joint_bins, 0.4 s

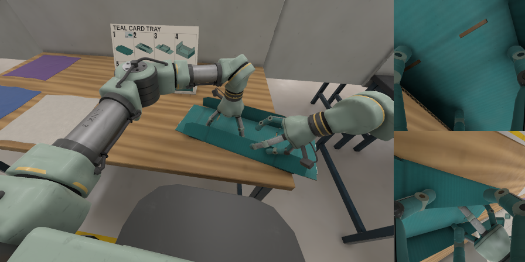R joints 92 59 -95 122 -96 56 149, 446 -138 873, 17 62 -77, 21 74 64, 79, tips 0 -47 147, 42 24 147, -41 24 147. L joints 90 4 -94 71 -121 104 19, 548 -28 814, 0 0 -100, 97 -25 0, 142, tips 0 82 146, 71 -41 146, -71 -41 147. Torso joints 245. Base. Head 10 48. Camera 99 13 1278, 65 12 -75, 18 -98 0

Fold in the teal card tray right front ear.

132 130 130 138 124 131 139 151 128 128 128 128 128 128 128 128 128 128 128 128 129 128 128 128 239 128 128 129 128 128 128 128 128 128 128 128 128 128 128 128
